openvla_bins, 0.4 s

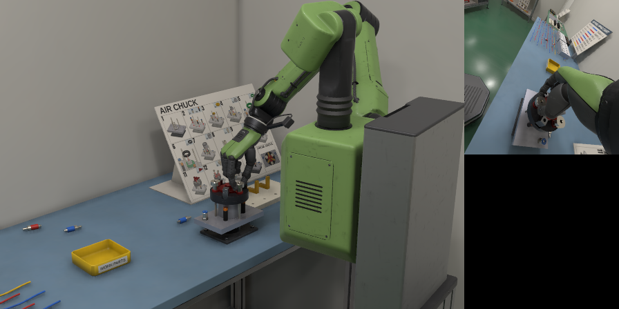R 19 73 1740, 1 95 31, -83 18 -52, 8, tips 7 32 124, 20 63 126, 7 45 69, -10 42 61. Base. Camera 778, 0 -95 -32

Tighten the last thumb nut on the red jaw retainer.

128 128 128 128 128 128 35 127 116 130 126 139 130 128 128 128 128 128 128 128 128 128
